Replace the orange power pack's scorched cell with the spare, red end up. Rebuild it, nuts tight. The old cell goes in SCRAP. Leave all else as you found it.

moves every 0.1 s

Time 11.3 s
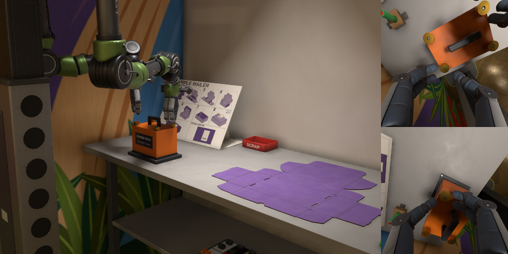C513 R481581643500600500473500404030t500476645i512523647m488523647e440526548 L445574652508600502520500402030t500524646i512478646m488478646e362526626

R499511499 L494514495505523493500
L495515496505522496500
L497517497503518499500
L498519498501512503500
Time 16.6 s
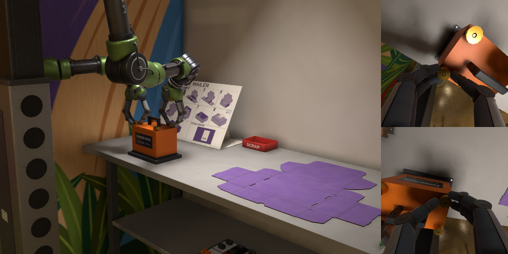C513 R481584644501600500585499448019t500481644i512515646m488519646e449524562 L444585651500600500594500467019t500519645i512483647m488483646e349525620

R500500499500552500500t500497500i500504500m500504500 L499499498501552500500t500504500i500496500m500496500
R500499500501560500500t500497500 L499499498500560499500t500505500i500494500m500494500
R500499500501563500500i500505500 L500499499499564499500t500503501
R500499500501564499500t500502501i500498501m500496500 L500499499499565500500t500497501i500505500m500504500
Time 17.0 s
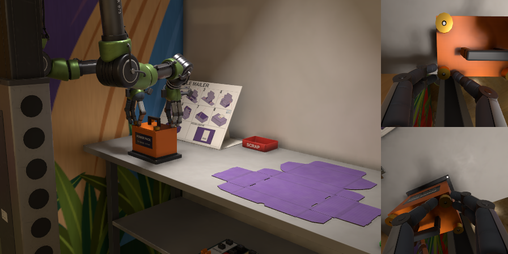C513 R481584643500600499538499407026t500478645i512520646m488522646e444526554 L444585651500600501557501418029t500524645i512477647m488478646e357526623

R500499500501565499500 L500499499499565500500i500505500m500504500
R500499500502562499500t500503501 L499498499499562500500t500495500i500505500m500504500
R500498501503546499500t500502500i500498500 L499498499499546500500t500497499i500502499
R499498501502524500500t500508497i500494498m500493498 L499499499499524500500t500491497i500507498m500507498
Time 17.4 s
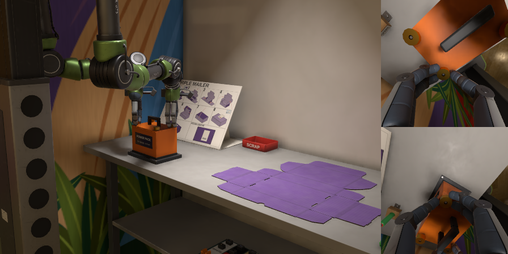C513 R482584643501600499482499402020t500481645i512517647m488519647e440526549 L444584651501600500503500400020t500519645i512482647m488482646e366526628

R498499501501493500500t500514494i500489496m500488496 L499499499499492501500t500485494i500512496m500512496
R498499500500466500500t500515493i500488495m500486495 L500499499500466501500t500483492i500515494m500514494
R498499500500448500500t500508497i500492497m500490497 L500499500500448500500t500485493i500514495m500513495
R498499500500439500500 L500499500500439500500t500485494m500513495
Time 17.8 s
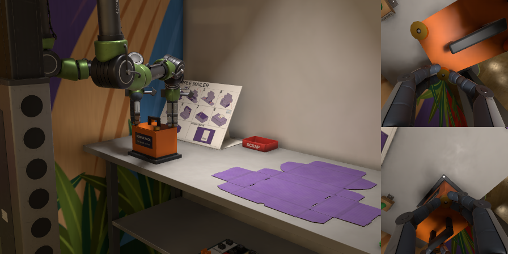C513 R481584643501600499502499400014t500485644i512514646m488517646e441526550 L444585651499600500523500403015t500516644i512485646m488484646e364526627

R498499500501436500500t500510496i500492497m500490497 L500499500500436499500i500512496
R498499500501435501500t500512496i500491497 L499499500500435499500i500511496
R499499500501434501500i500492497 L499499500500435499500
R499498499500437501500t500509497i500494498m500493498 L499499500500438499500t500489496i500508497m500509497
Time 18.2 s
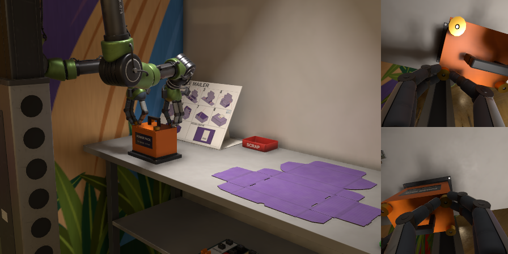C513 R481584643502600500571499430014t500484644i512514646m488517646e446525557 L444585651499600500585501447014t500516644i512486646m488485646e354526622

R499498499500453501500t500503499i500498499m500497499 L499499499500454499500t500496499i500503499m500503499
R500499499500475501500t500499500i500501500m500501500 L499499499500476499500t500501500i500499500m500499500
R500499500500507501500t500498500i500503500m500502500 L499499499500507499500t500502500i500498500m500497500
R500499500500534501500t500497500i500504500m500503500 L499499498500533499500t500503500i500497500m500496500
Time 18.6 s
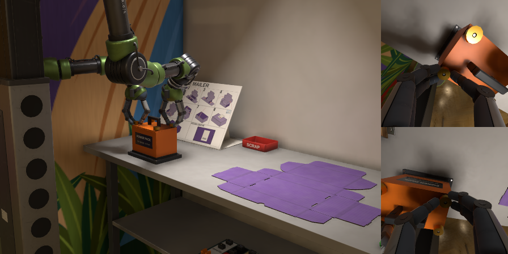C513 R481584644501600500585499448018t500482645i512515646m488519647e449525562 L444584651500600500594500467019t500519645i512483646m488483646e349525620

R500499500500552500500t500496500i500505500m500504500 L499499498500551499500t500503500i500496500m500495500
R500499500500558500500t500494500i500506500m500504499 L499499498500558499500t500504500i500494500m500496500
R500499500501550500500t500496501i500505501m500503500 L500499499500551499500t500504500m500497500
R499499500502538500500 L500499499499539500500m500498501
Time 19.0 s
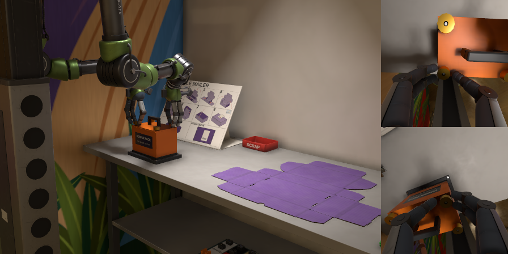C513 R481584644500600499544499410029t500476645i512522646m488523646e444526555 L444584651500600500562500422029t500524645i512478646m488478646e356526623

R499499499501529500500t500499501i500502501 L500499499499529500500
R499499499501524500500 L500499499500524500500t500501501i500499501
R500500499500522500500i500501500 L499499499500522500500m500499500
R500499499500523499500t500504500i500495500m500496500 L499499499500524500500t500497501i500503501m500505500
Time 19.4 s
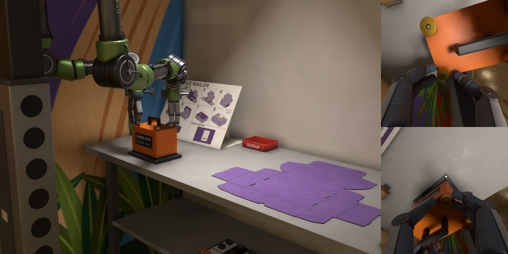C513 R481584644500600500518500402030t500476646i512523647m488523647e442526551 L444584651500600500538500408031t500525646i512477647m488477647e361526625

R500500499500534499500t500505500i500494500m500495500 L499500499500535500500t500495500i500505500
R500500499500544499500t500506500m500495500 L499500500500544500500t500494500i500506500m500505500
R500499500501538500500t500501500i500499500m500499500 L499499500500538500500t500498499i500502499m500501499
R499498501502521500500t500506498i500495498m500495499 L499499499500521500500t500493497i500506498m500505498
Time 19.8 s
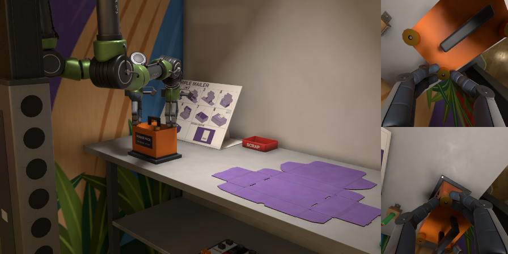C513 R482584643500600499478500402021t500481646i512518647m488520647e440526549 L444584651501600500499500400021t500519645i512482647m488482646e367526628

R498499500501492500500t500512495i500490496m500490497 L499499499500492501500t500487495i500511496m500511496
R498499500500466500500t500518492i500485494m500484494 L500499499500466501500t500481492i500516495m500516495
R498499500500448500500t500514494i500488495m500487495 L500499500500448500500t500485494i500513495m500513495
R498499500500439500500 L500499500500439500500m500512496
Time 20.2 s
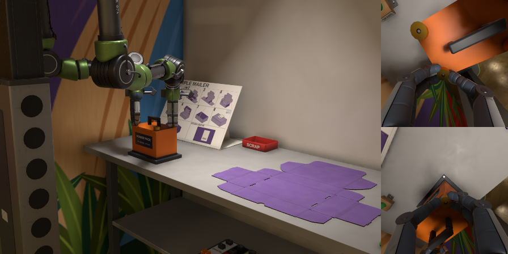C513 R481584643501600499511499401014t500485644i512514645m488517646e441526550 L444585651499600500531501405013t500516644i512485646m488485646e364526627

R498498500501436500500i500490497m500488496 L500499500500436499500i500511496
R498499500501435501500 L500499500500435499500t500485494i500512496m500512496
R498499499501435501500 L499499500500435499500
R498498499500438501500 L499499500500438499500
